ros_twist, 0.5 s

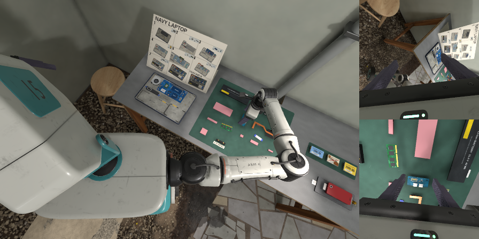R 346 -576 47, 0 0 -100, 86 -51 0, 80. L 445 368 261, 29 -60 -74, 47 -59 66, 128. Base. Camera 22 -188 940, 32 -3 -95, -2 -100 3

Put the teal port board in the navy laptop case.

right_twist: {linear: {x: -0.001, y: 0.001, z: -0.048}, angular: {x: 0.00, y: 0.00, z: 0.00}}
right_gripper: {position: 0.080}
left_twist: {linear: {x: 0.000, y: 0.000, z: 0.000}, angular: {x: 0.00, y: 0.00, z: 0.00}}
left_gripper: {position: 0.128}
cmd_vel: {linear: {x: 0.000, y: 0.000}, angular: {z: 0.000}}
